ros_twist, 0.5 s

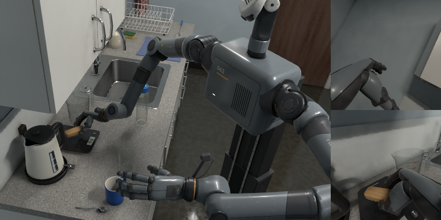R 471 -581 76, 72 -1 -70, -3 -100 -2, 29, tips 17 23 123, 25 69 125, 6 68 124, -14 43 56. L 573 96 457, 27 -93 -27, -92 -17 -35, 96, tips 17 13 122, 29 -106 123, 6 -107 125, -18 -107 121. Camera 928 632 1162, -50 -62 -60, -81 58 8

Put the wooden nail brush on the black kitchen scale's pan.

right_twist: {linear: {x: 0.015, y: -0.005, z: -0.028}, angular: {x: -0.01, y: 0.00, z: -0.01}}
right_gripper: {position: 0.015}
right_thumb: {thumb_x: 0.000, thumb_y: 0.000, thumb_z: 0.000}
right_index: {index_x: 0.000, index_y: 0.000, index_z: 0.000}
right_middle: {middle_x: 0.000, middle_y: 0.000, middle_z: 0.000}
right_ring: {ring_x: 0.000, ring_y: 0.000, ring_z: 0.000}
left_twist: {linear: {x: 0.000, y: 0.000, z: 0.000}, angular: {x: 0.00, y: 0.00, z: 0.00}}
left_gripper: {position: 0.096}
left_thumb: {thumb_x: 0.000, thumb_y: 0.000, thumb_z: 0.000}
left_index: {index_x: 0.000, index_y: 0.000, index_z: 0.000}
left_middle: {middle_x: 0.000, middle_y: 0.000, middle_z: 0.000}
left_ring: {ring_x: 0.000, ring_y: 0.000, ring_z: 0.000}
